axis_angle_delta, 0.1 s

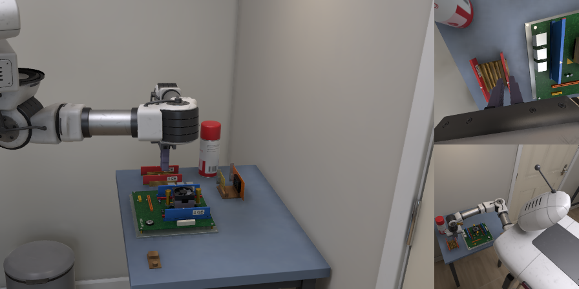R 674 179 67, -1 0 -100, -23 -97 0, 13. Base. Camera 99 -1207 725, 44 82 -36, 89 -46 6

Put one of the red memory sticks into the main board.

position: -0.1 0.0 -0.4; rotation: 0.14 -0.71 -0.69 0.3
base: 0.0 0.0 0.0
